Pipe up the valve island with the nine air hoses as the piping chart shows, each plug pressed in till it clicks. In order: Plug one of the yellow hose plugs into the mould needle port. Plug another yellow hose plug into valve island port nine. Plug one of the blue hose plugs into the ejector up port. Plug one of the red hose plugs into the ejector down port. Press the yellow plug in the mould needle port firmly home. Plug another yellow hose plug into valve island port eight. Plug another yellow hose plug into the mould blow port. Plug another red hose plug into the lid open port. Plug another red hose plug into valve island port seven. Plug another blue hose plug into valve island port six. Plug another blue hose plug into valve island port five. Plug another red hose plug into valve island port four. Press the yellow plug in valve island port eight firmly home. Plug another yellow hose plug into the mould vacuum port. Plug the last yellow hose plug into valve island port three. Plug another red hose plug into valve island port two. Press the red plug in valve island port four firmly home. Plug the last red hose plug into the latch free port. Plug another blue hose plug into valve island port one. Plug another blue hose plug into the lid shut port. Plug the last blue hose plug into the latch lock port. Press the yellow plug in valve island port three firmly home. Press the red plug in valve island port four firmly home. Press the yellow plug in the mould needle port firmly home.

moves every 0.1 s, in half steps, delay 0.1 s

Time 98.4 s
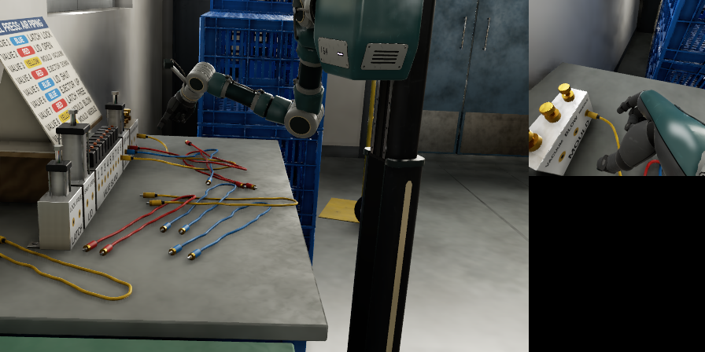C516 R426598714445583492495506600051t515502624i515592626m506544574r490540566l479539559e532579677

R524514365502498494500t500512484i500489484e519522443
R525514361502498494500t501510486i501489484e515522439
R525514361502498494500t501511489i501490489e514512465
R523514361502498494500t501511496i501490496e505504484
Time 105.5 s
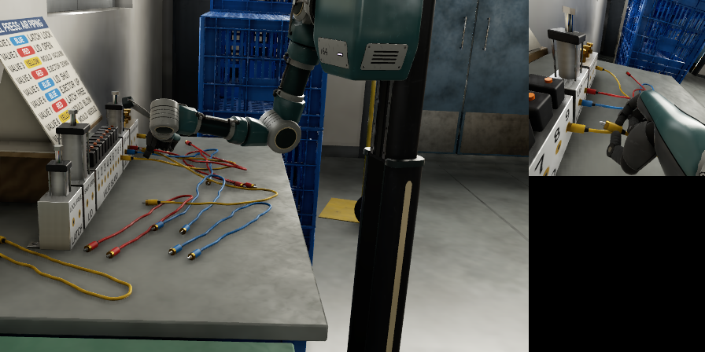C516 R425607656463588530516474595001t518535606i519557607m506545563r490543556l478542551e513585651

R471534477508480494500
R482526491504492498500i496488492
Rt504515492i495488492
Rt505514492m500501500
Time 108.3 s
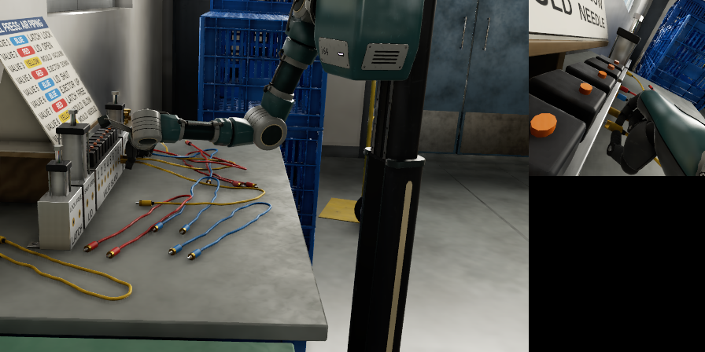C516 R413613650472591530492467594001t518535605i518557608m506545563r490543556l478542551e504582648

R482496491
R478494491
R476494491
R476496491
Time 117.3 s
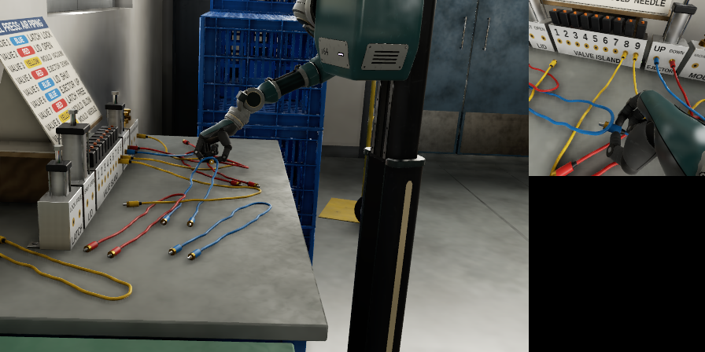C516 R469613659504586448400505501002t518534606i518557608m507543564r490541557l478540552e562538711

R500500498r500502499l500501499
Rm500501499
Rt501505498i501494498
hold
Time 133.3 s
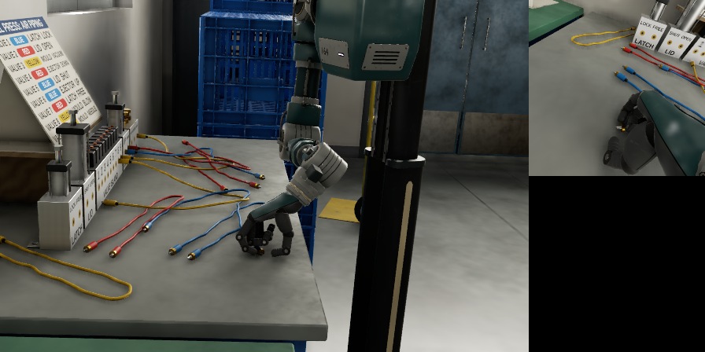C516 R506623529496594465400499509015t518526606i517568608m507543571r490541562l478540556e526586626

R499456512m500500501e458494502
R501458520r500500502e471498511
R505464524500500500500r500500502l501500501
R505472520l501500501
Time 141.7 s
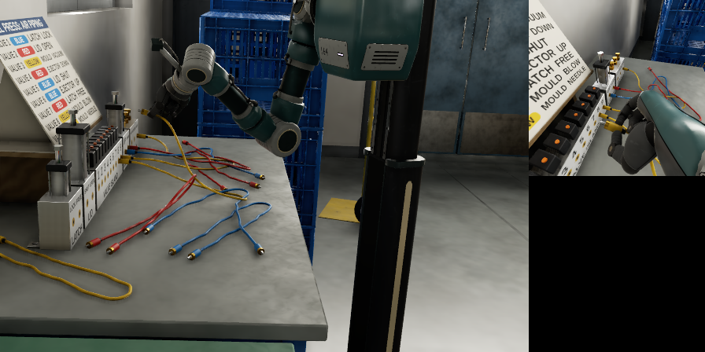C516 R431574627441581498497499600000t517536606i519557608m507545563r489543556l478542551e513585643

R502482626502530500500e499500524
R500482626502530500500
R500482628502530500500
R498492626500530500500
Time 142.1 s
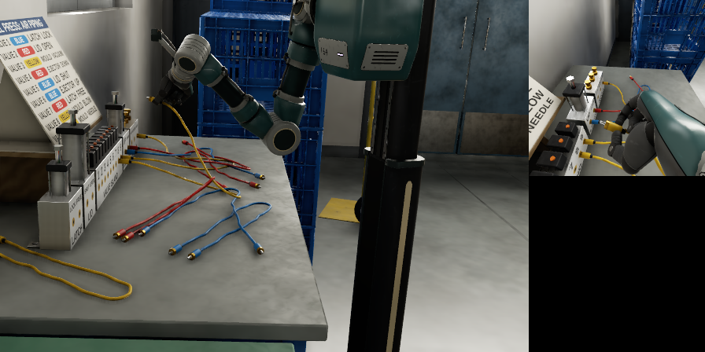C516 R431571653442581511517499599000t517536606i518557608m507545563r489543556l478542551e513585647

R498506624500528502500e499496518
R496528620502522500500e512500509
R496546616502518500500
R495558614502514500500
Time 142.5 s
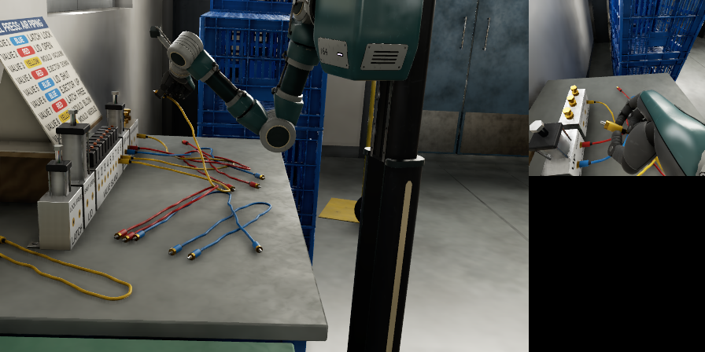C516 R430572679445581521535499594000t517536606i518557608m507545563r489543556l478542551e513585651

R493564612502514500500
R493564610502512500500e510494537
R493566608502512500500e506492540
R493566610500512502500e498490540
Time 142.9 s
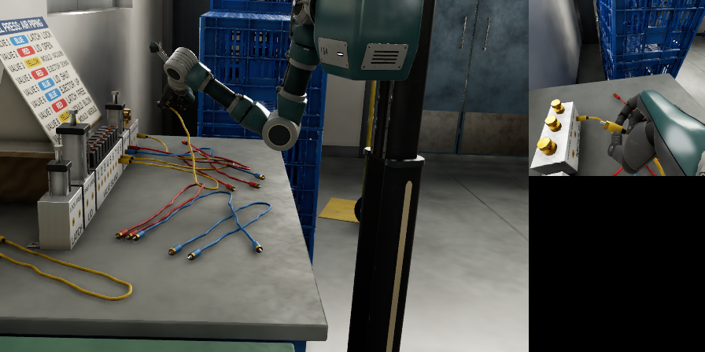C516 R429584702448581527543498590000t517536606i518557608m507545563r489543556l478542551e516584657

R491566608500510500500e492490538
R485568595500496498500e498488542
R481570571500476494500e510486549
R475556519498450490500e532488548
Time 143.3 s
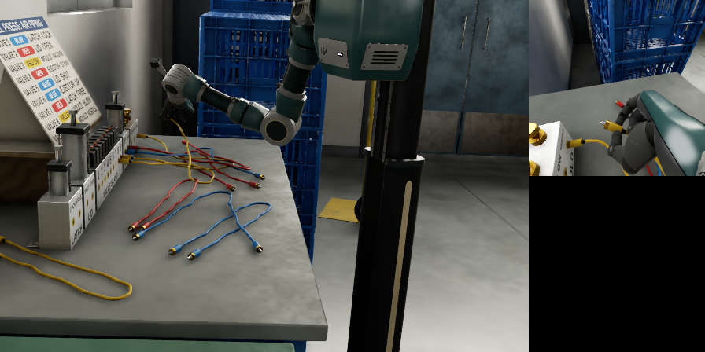C516 R426597723450581529548498588000t517536606i518557608m507545563r489543556l478542551e516582665

R471536471499432486500e546490546
R471526443499426486500e544488544
R471526441501432488500e534486544
R472534457500452492500e515488529
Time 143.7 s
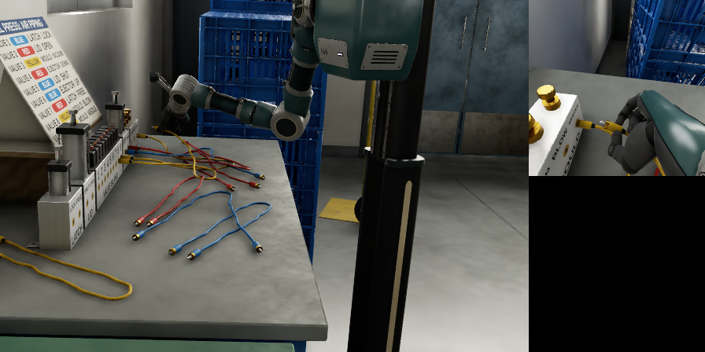C516 R421606722450586508510496599000t516536606i518557608m507545563r489543556l478542551e523580673

R475538473500472496500e499492514
R485528483500486498500
hold
R502500496t505523485i505477483m500500499l500500499
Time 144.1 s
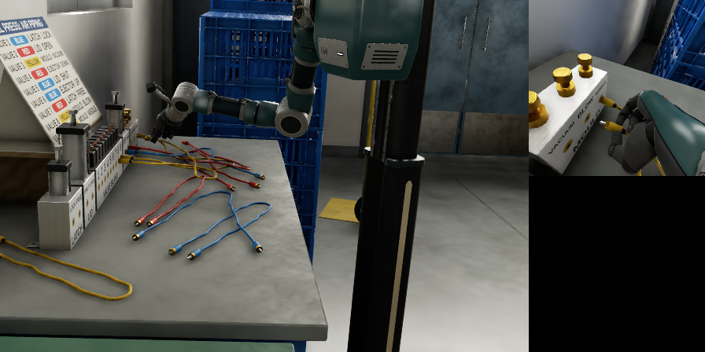C516 R416613715453588497487496599000t516536606i518557608m507545563r489543556l478542551e525578677

Rt505519488i505481486m500501498r500501498l500501498
Rt504515491i503484490
Rt504512493i503487492
hold
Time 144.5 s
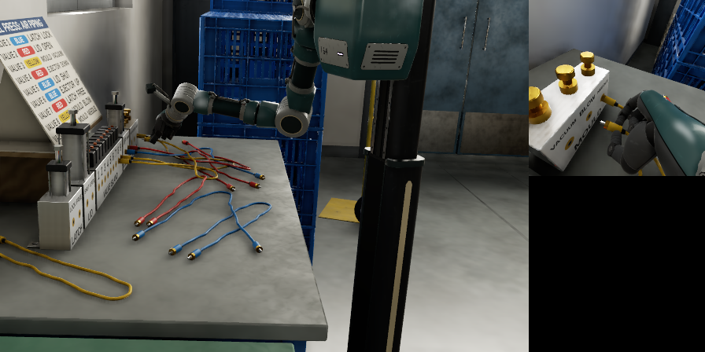C516 R416613715453588497486496599001t517536606i518557608m507545562r490544555l478542550e525578677

Rm500499501r500500501l501499501
R502498498500502498500
R500498498500508494500
R498498496501514488500
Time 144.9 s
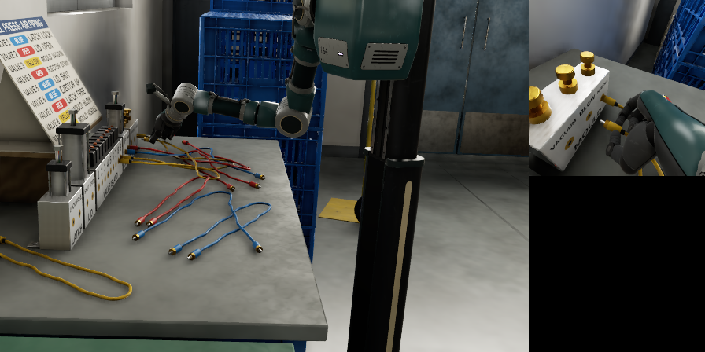C516 R416613715453588497486496599001t519535605i518557608m507545562r490544555l478542550e525578677

R496498496501516486500
R498496496501514488500
R500498498500508492500t501513494
hold
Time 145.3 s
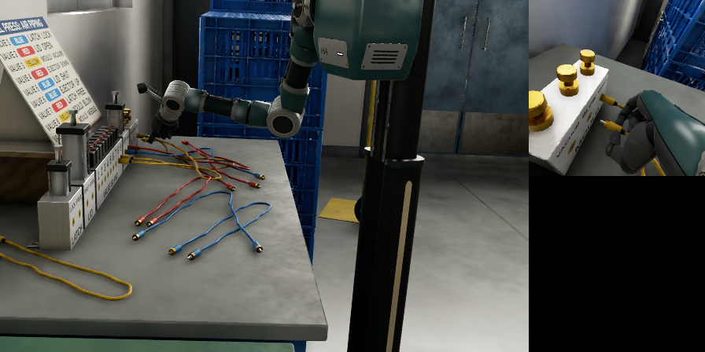C516 R415613715460592501496497600001t519535605i518557608m507545562r490544555l478542550e518579675

hold
hold
R494496500500492502500
R488496501500486504500
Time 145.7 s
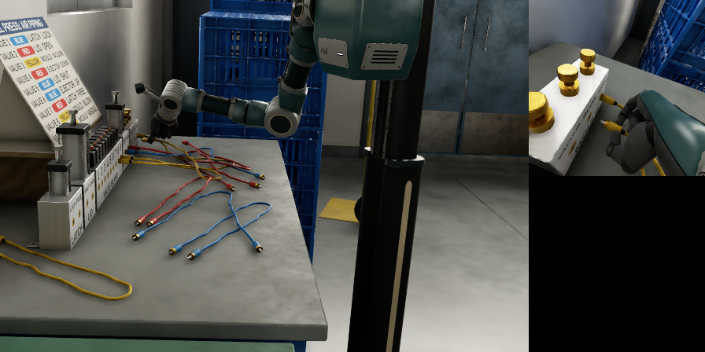C516 R415613715462592502497497600001t518535606i518557608m507545562r490544555l478542550e517578675

R484498503500484506500
R484498501500490504500
R486498499500494502500
R486496497
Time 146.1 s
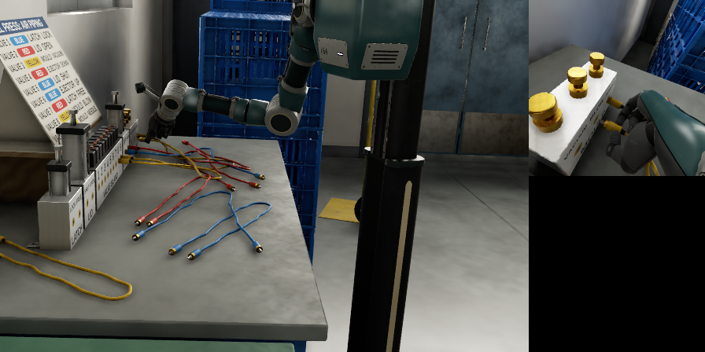C516 R412613715460591498488497599002t518535606i518557608m507545562r490544555l478542550e517578676

R490498498
R490496496
Rt502516492i504485490
Rt502518490i504482488
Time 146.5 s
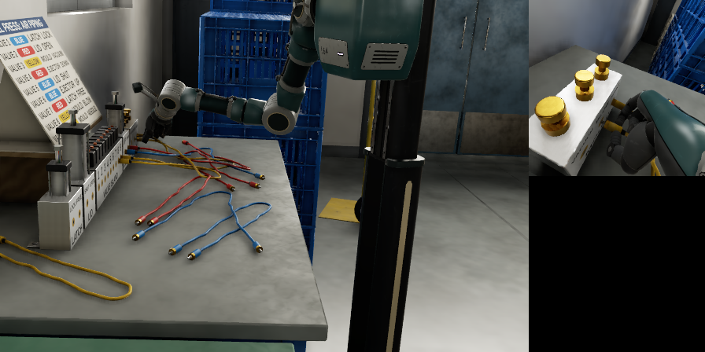C516 R410613715459591498487497599001t518535606i518557608m507545562r490544555l478542550e515577676

Rt503521488i505480485
Rt504523486i506478483
Rt504525483i506476480
Rt505526482i507475479
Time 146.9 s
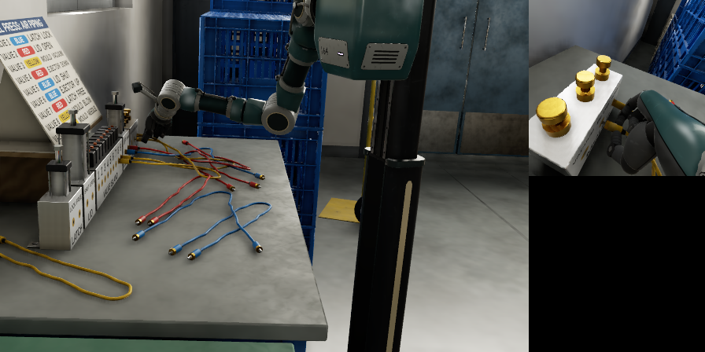C516 R410613715459591498488497599001t517535605i518557608m507545562r490544555l478542550e515577676

R496498496
R490496494
R486494491
R480494489
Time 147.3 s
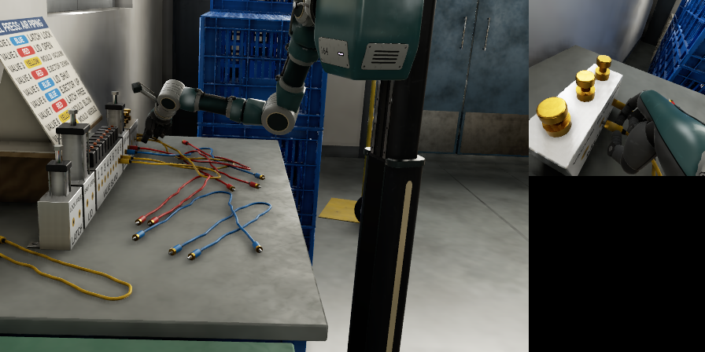C516 R410613715460591498488497599000t517536605i518558608m507545562r490544555l478542550e515577676

R477494489
R477492489
R476492491
R482496491
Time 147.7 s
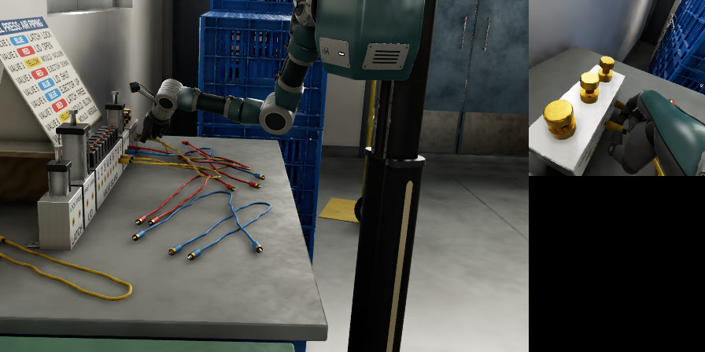C516 R408613715460591498488497599000t517536605i518558608m507545562r490544555l478542550e513577676

R484494491
R492496494
R500496496
R500496496
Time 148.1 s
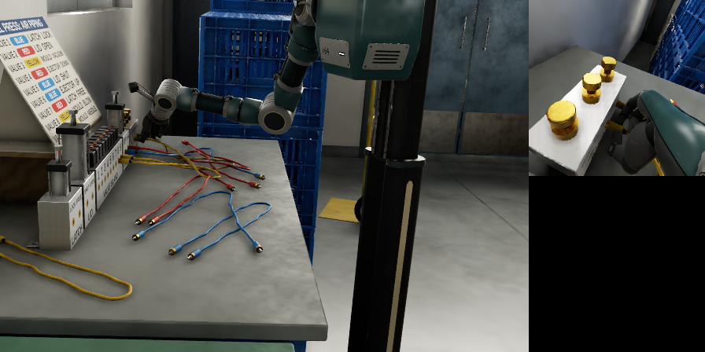C516 R408613715460591498488497599000t517536605i518558608m507545562r490544555l478542550e513577676

hold
hold
R496496494
hold
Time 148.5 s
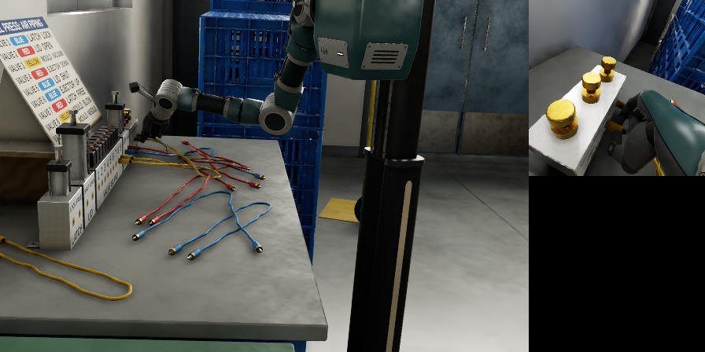C516 R408613715459591498488497599000t517536605i518558608m507545562r490544555l478542550e513577676

Rt503522485i505477483
Rt501510495i502489494
R498494496t500499500i500499500
Ri500501500
R500494496t500498500i500501500
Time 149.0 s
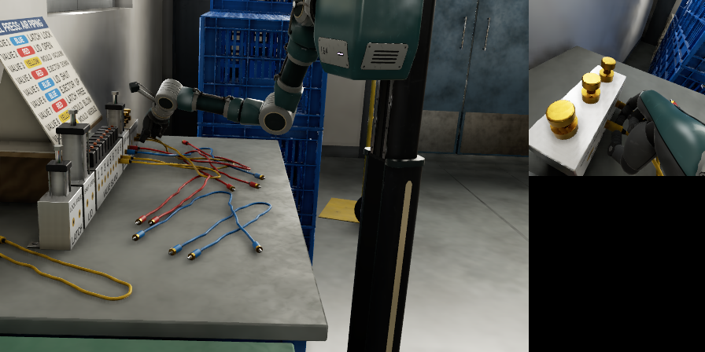C516 R408613715459591498488497599001t517535605i518559609m507545562r490544555l478542550e513577676

R510480496t500498500i500501499e509496512
R526460495t500495500i500504499m500500501e521498517
R538450468500492500500t500494501i499507498m500499505r500499502l500499503e537504512
R543456432500482500500i499506499m500498507r500499505e548510500
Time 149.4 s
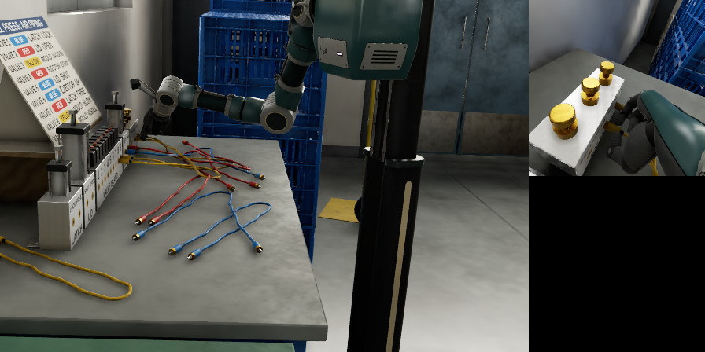C516 R409610714459591498487497599005t517533605i518561609m507545562r490544555l478542550e515577677

R539472398500474500500m500498508r500498505l501498506e551512490
R532488379498470500500i500500501m499500506r500498507l501499503e547514484
R526498371498468500500i500499500m499501505e541512482
R524502371498468500500i500499500r500500503l500500502e535512480
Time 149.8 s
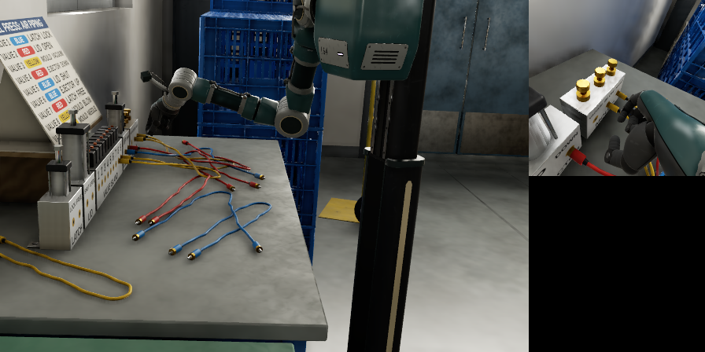C516 R417603696460591492472497596012t517528606i517567608m507543571r490541561l479540556e525579676

R526502371498468500500m500500502r500500502e531510479
R526502369498468500500e527510481
R526502369498468500500l500500502e521508481
R524502371498468500500r500499501e517508481
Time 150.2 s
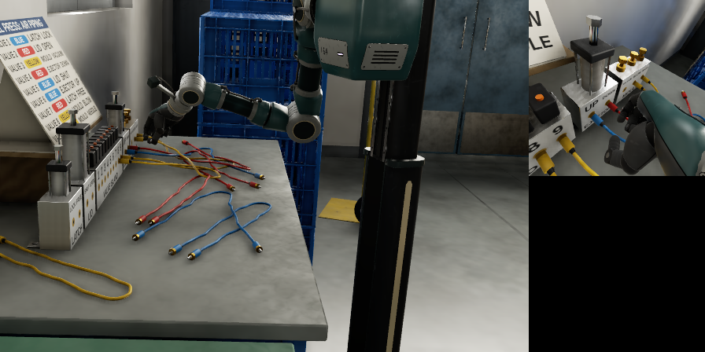C516 R421603673462591483455498589012t517528606i517567608m506543574r490541565l478540557e532581671

R524502371498468500500e511508478
R524504371498468500500e507508478
R524506371498468500500e503508476
R524506371498468500500l501499501e499508474
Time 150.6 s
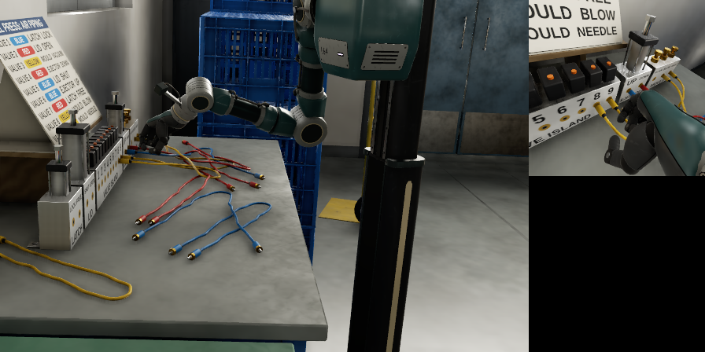C516 R426604644468591474434498575012t517528606i517567608m506543574r490540566l478540559e534583667

R524508369498468500500e495510470
R524508369498468500500e492510468
R526508369498468500500e488508465
R526506371498468500500e475504479
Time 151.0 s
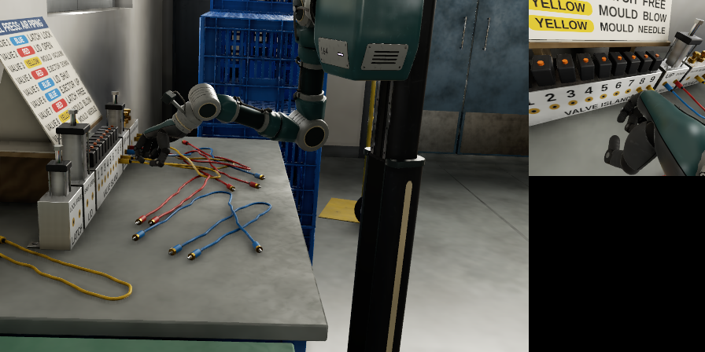C516 R430606621474591468421499562012t517528606i517567608m506543574r490540566l479539560e533585660

R524508371498468500500e461502488
R524508375498468500500e459502482
R521510385498470500500e459500480
R521510399498474500500e457498484
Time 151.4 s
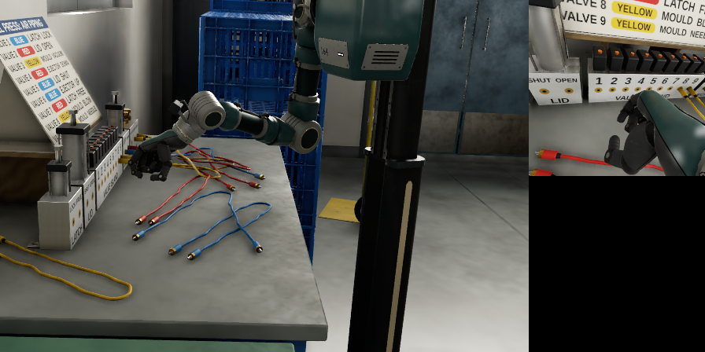C516 R436608592482591462409499540012t517528606i517567608m506543574r490540566l479539560e526586655

R515520427500482500500e467498488
R510530452500488500500
R507526476
R504510490498498500500
